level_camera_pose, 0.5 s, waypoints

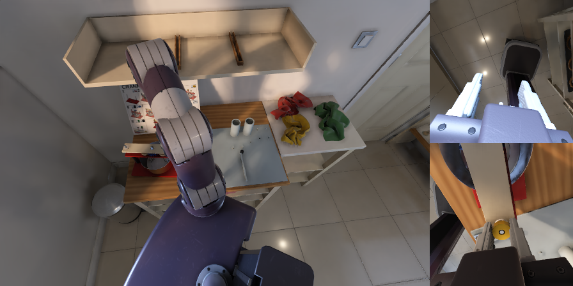R -172 708 418, 1 100 0, 6 0 100, 27. L -392 608 -171, 0 100 0, 40 0 92, 60. Base. Head -67 58. Camera 901, 0 85 53, 100 0 0
R457677355501600500506500600027 L402652207500600500540500592060 B500500500 E500500

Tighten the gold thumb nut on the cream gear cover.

R457677355501600500592499540023 E501500
